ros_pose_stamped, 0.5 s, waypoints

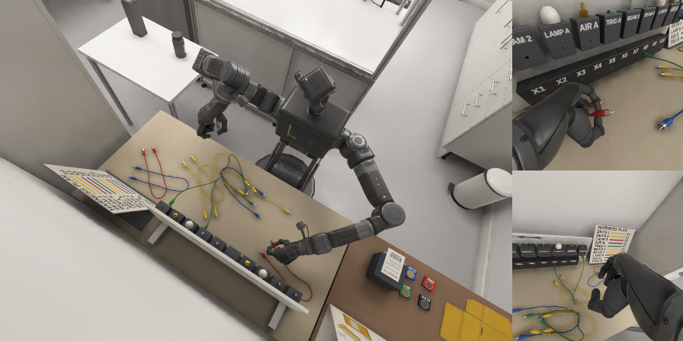R 450 -247 383, 16 23 -96, 82 -57 0, 12, tips 17 28 106, 17 66 108, 6 43 74, -10 40 66, -21 39 60. L 594 134 43, -14 -53 -84, -96 26 -1, 2, tips 16 -34 107, 23 -56 108, 7 -45 63, -10 -43 56, -22 -42 51. Base. Camera 820 72 1105, -42 -16 -89, -51 85 9
right_pose: {position: {x: 0.4500, y: -0.2468, z: 0.3833}, orientation: {x: -0.878, y: -0.459, z: -0.123, w: 0.065}}
right_gripper: {position: 0.0117}
right_thumb: {thumb_x: 0.0172, thumb_y: 0.0280, thumb_z: 0.1062}
right_index: {index_x: 0.0173, index_y: 0.0663, index_z: 0.1077}
right_middle: {middle_x: 0.0058, middle_y: 0.0431, middle_z: 0.0741}
right_ring: {ring_x: -0.0097, ring_y: 0.0399, ring_z: 0.0657}
right_little: {little_x: -0.0210, little_y: 0.0394, little_z: 0.0595}
left_pose: {position: {x: 0.5944, y: 0.1345, z: 0.0434}, orientation: {x: 0.582, y: -0.763, z: 0.175, w: 0.223}}
left_gripper: {position: 0.0018}
left_thumb: {thumb_x: 0.0156, thumb_y: -0.0335, thumb_z: 0.1072}
left_index: {index_x: 0.0231, index_y: -0.0559, index_z: 0.1085}
left_middle: {middle_x: 0.0066, middle_y: -0.0448, middle_z: 0.0626}
left_ring: {ring_x: -0.0104, ring_y: -0.0427, ring_z: 0.0558}
left_little: {little_x: -0.0219, little_y: -0.0416, little_z: 0.0506}
base: {forward: 0.0000, left: 0.0000, turn_left: 0.000}

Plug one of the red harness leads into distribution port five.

right_pose: {position: {x: 0.4493, y: -0.2468, z: 0.3837}, orientation: {x: -0.878, y: -0.459, z: -0.124, w: 0.065}}
right_gripper: {position: 0.0122}
right_thumb: {thumb_x: 0.0166, thumb_y: 0.0281, thumb_z: 0.1060}
right_index: {index_x: 0.0172, index_y: 0.0661, index_z: 0.1077}
right_middle: {middle_x: 0.0057, middle_y: 0.0432, middle_z: 0.0743}
right_little: {little_x: -0.0207, little_y: 0.0395, little_z: 0.0595}
left_pose: {position: {x: 0.5800, y: 0.1159, z: 0.1650}, orientation: {x: 0.654, y: -0.671, z: 0.252, w: 0.243}}
left_gripper: {position: 0.0000}
left_thumb: {thumb_x: 0.0203, thumb_y: -0.0425, thumb_z: 0.1021}
left_index: {index_x: 0.0209, index_y: -0.0456, index_z: 0.1015}
left_middle: {middle_x: 0.0066, middle_y: -0.0448, middle_z: 0.0632}
left_ring: {ring_x: -0.0106, ring_y: -0.0430, ring_z: 0.0557}
left_little: {little_x: -0.0214, little_y: -0.0415, little_z: 0.0505}
base: {forward: 0.0002, left: 0.0000, turn_left: 0.000}
